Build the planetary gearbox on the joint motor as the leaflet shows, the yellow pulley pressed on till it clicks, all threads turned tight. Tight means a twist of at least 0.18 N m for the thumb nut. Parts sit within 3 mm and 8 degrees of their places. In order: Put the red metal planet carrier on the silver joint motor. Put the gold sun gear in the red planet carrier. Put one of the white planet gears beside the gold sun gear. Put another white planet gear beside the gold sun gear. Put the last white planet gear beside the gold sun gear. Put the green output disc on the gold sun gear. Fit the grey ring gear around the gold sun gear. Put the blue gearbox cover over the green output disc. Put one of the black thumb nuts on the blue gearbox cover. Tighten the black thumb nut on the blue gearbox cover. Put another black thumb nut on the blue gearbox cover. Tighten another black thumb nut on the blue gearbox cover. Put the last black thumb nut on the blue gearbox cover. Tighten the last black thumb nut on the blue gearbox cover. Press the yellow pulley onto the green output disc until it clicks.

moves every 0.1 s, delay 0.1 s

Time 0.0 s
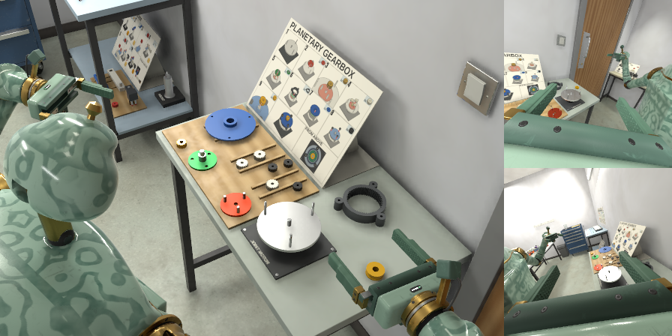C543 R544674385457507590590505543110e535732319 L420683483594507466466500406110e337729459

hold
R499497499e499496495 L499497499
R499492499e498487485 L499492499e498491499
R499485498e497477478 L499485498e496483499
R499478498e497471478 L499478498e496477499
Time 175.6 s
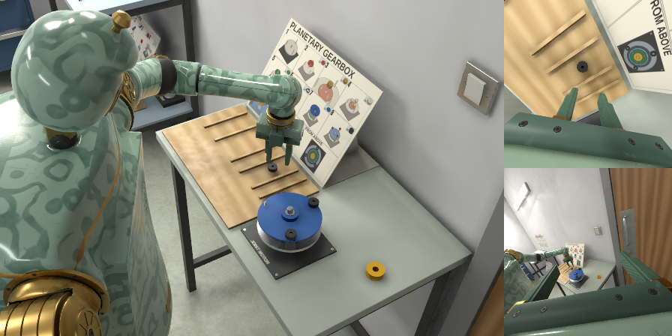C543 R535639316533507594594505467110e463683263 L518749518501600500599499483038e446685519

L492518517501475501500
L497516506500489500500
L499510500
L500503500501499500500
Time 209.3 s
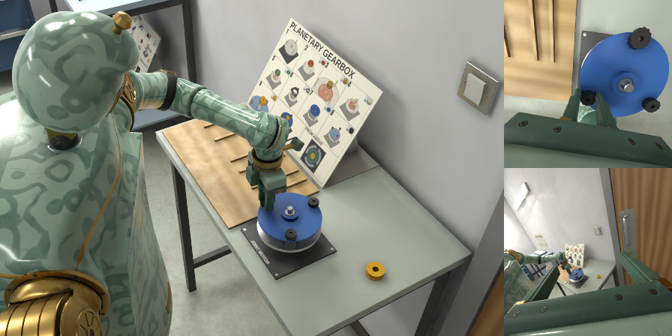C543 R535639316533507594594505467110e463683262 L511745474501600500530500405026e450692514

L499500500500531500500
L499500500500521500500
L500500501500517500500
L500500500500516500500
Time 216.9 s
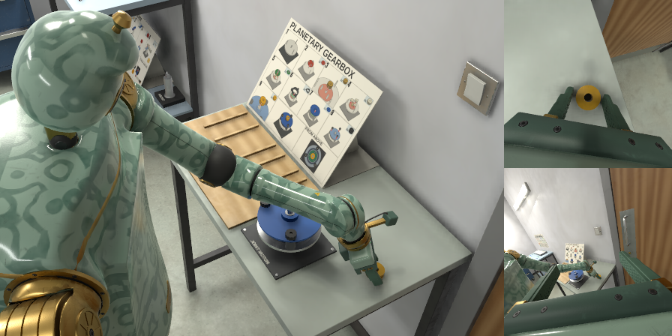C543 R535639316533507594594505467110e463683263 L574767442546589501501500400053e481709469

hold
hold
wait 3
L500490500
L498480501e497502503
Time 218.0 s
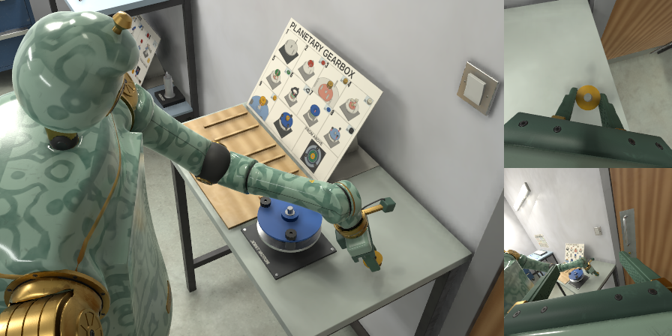C543 R536639316533507594594505467110e463683263 L570756444547588501502500400040e478711473

L460474521
L459475522500498501500
L458477522500498501500
L457479522500498501500e469499524
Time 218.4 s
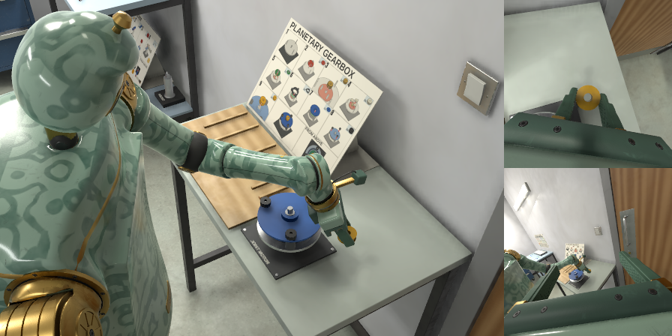C543 R535639316533507594594505467110e463683263 L554744452547588502505500400040e466713485

L457480522500498501500
L457481522501498501500
L459485520501498501500
L464490518e471490522
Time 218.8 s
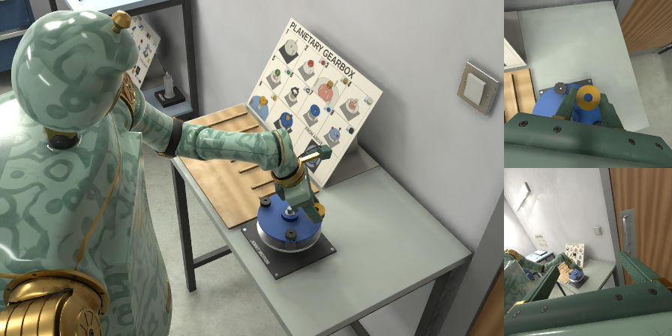C543 R535639316533507594594505467110e463683263 L536735461547588503507500400040e452711496

L476500512500499501500
L487508506
L496508502
L499503501
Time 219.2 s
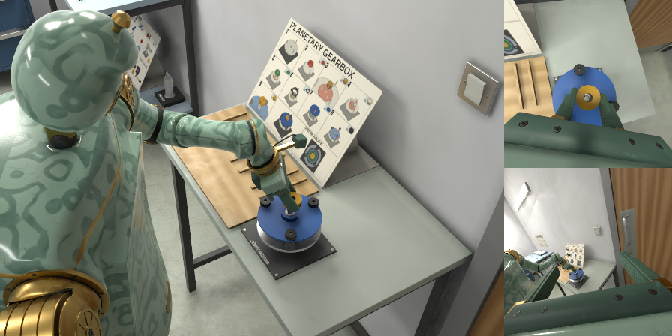C543 R535639316533507594594505467110e463683263 L526734466547588504509500400040e443708502

hold
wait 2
L499500500
L499502499
L498502499
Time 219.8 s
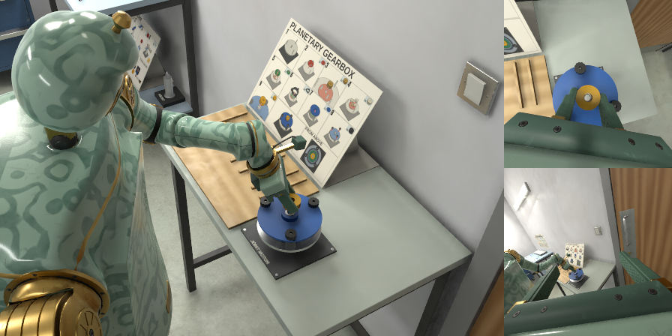C543 R535639316533507594594505467110e463683263 L525735466546589504509500400040e442708502

L498502499
L499503500
L499504500
L499504500
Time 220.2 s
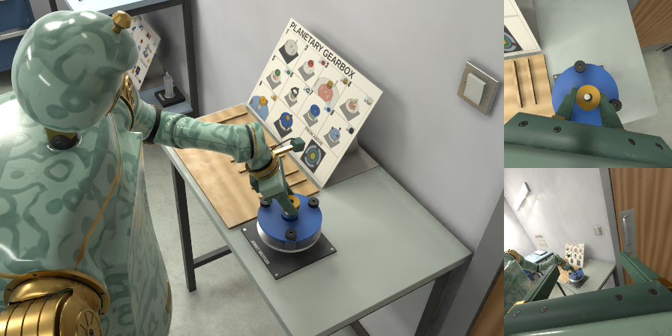C543 R535639316533507594594505467110e463683263 L525737466546589505509500400040e441708502

L499504500
L500505500
L500505500
L500505500
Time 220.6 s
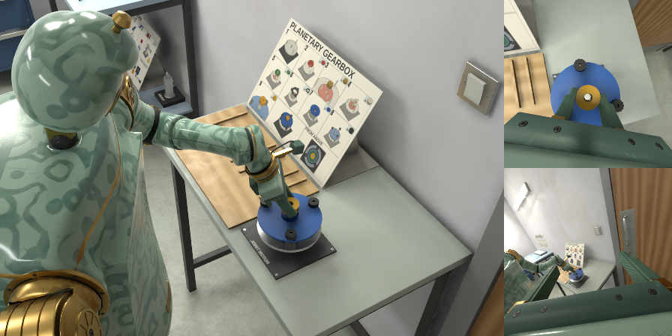C543 R535639316533507594594505467110e463683263 L525739466546588505509500400040e440709502

L499504500
L499504500
L500504500
L500503500
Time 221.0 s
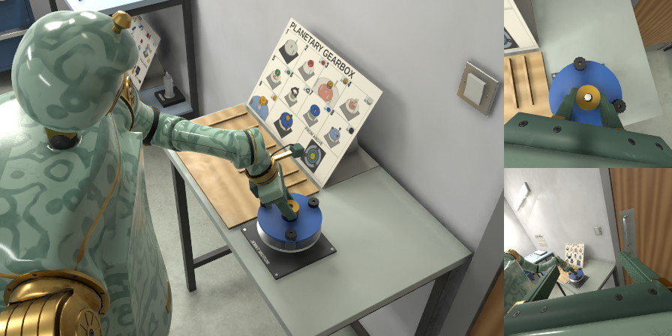C543 R535639316533507594594505467110e463683263 L525741466546588505509500400040e440709502

L500503500
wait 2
L500505500
L500506500
L500508500
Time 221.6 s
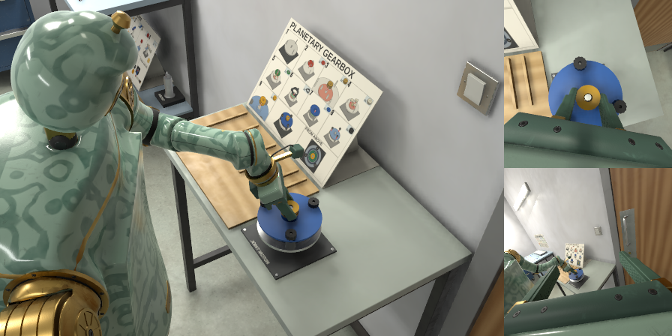C543 R535639316533507594594505467110e463683263 L525741466547588505509500400040e440709502

L500510500
hold
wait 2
L500506500
L500503500
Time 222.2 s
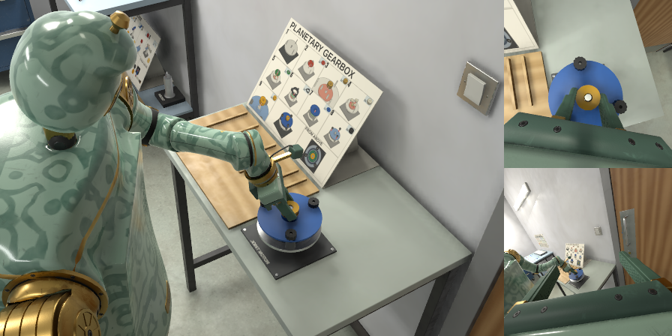C543 R535639316533507594594505467110e463683263 L525741466548588505509501400040e439709502

L500499500e501502497
L500496500
hold
hold
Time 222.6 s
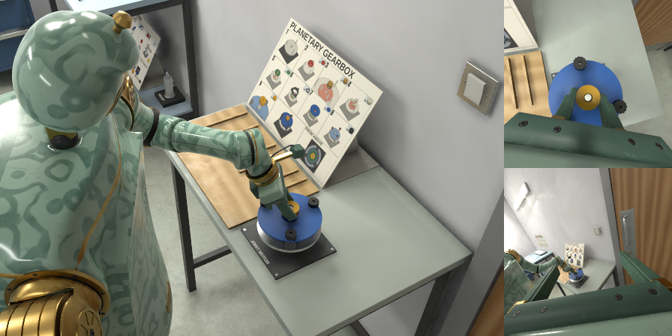C543 R536639316533507594594505467110e463683263 L525741466546589504509500400040e440709501

hold
L500499500
L500500500500500500522
L499501500
hold
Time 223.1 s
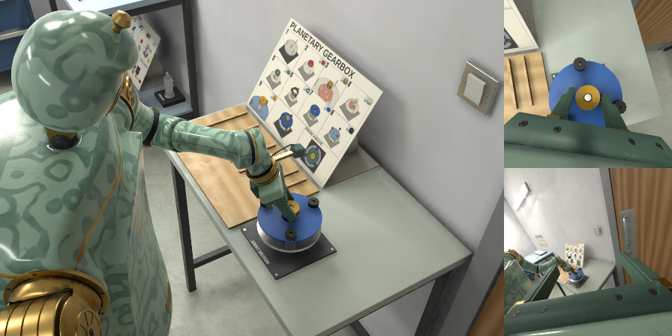C543 R535639316533507594594505467110e463683263 L525741466546589504509500400061e440709501

hold
L500498500
L500487500
L500474499
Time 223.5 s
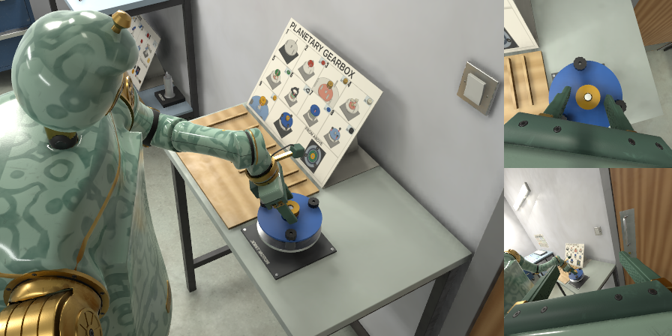C543 R535639316533507594594505467110e463683263 L525740466546589504509500400062e440709501

L500465493
L501463486e526499496
L502469478e530503489
L502477474e530504485
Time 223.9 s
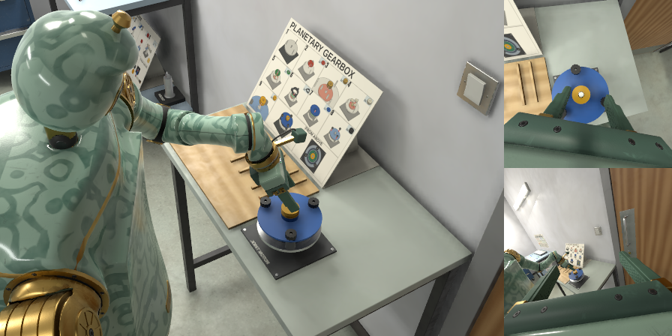C543 R535639316533507594594505467110e463683263 L525726462546588504509500400062e447707502

L502486475500500500500
L501493480
L500497489
hold
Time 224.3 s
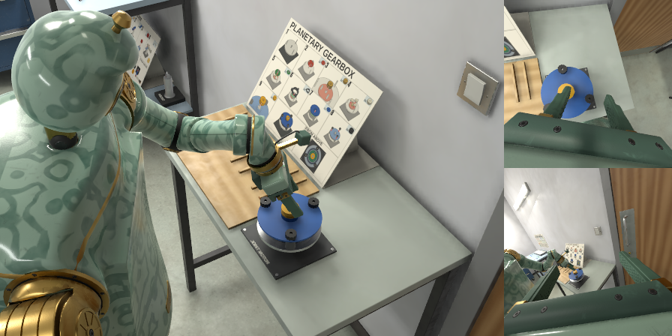C543 R535639316533507594594505467110e463683263 L526721452546589504509500400062e457709496

hold
L500500500
hold
hold
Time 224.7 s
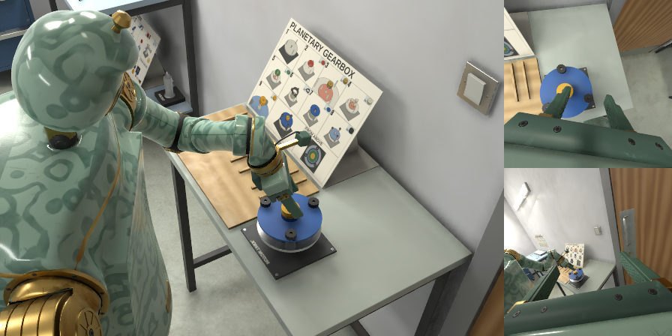C543 R535639316533507594594505467110e463683263 L526721452546589504509500400062e458709496

hold
hold
hold
hold
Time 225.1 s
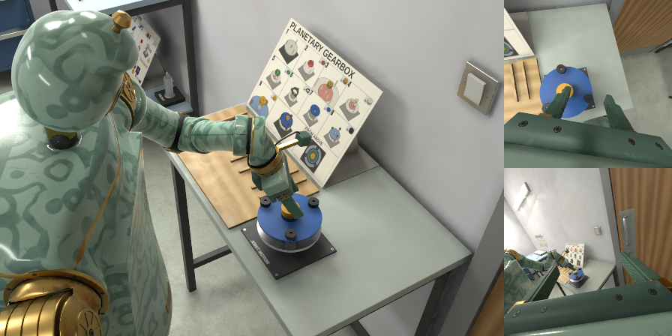C543 R535639316533507594594505467110e463683263 L526721452546589504509500400062e458709496

done
